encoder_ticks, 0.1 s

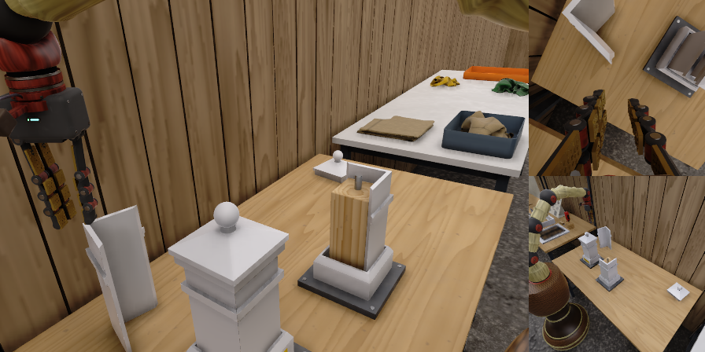R joints -28 36 10 61 -2 72 75, 692 344 1115, 3 -1 -100, -73 -69 -1, 27. Torso joints 238. Base. Camera 125 459 1388, 68 -60 -42, -67 -74 -5
1729,2461,2156,2738,2028,2865,2902,27,238,0,0,2048

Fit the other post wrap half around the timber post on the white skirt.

1756,2526,2130,2661,2013,2886,2662,27,238,0,0,2048
